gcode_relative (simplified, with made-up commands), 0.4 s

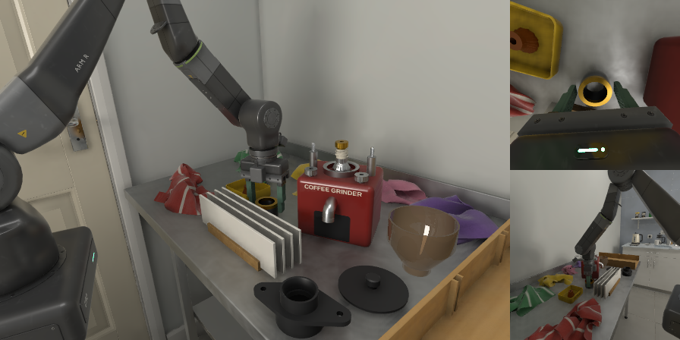R 570 110 32, 0 0 -100, 65 -76 0, 70. Base. Camera 306 -564 396, 31 88 -35, 93 -36 -7

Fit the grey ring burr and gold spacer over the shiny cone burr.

G91 G1 X0.2 Y-0.2 Z-1.6 A0.0 B0.0 C0.0 S48.5
